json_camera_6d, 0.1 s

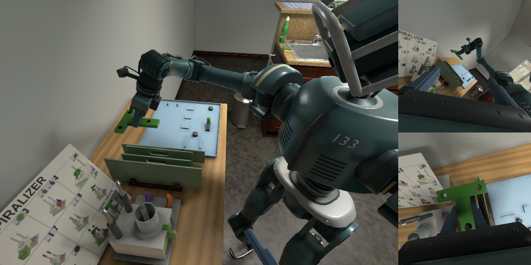R -201 -42 663, -42 65 64, 12 -66 74, 31. L 18 169 250, -40 -54 75, 82 -57 3, 110. Base. Camera 715, 1 -75 -66
{"right": {"position": [-0.201, -0.042, 0.663], "rotation": [-0.899, -0.390, -0.200, 0.119, -0.657, 0.744], "gripper": 0.031}, "left": {"position": [0.018, 0.169, 0.250], "rotation": [-0.408, -0.625, -0.666, 0.822, -0.569, 0.030], "gripper": 0.110}, "base": [0.000, 0.000, 0.000]}

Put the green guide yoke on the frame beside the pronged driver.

{"right": {"position": [-0.202, 0.004, 0.615], "rotation": [-0.898, -0.392, -0.203, 0.118, -0.655, 0.746], "gripper": 0.001}, "left": {"position": [0.019, 0.169, 0.250], "rotation": [-0.407, -0.625, -0.666, 0.823, -0.568, 0.030], "gripper": 0.110}, "base": [0.000, 0.000, 0.000]}
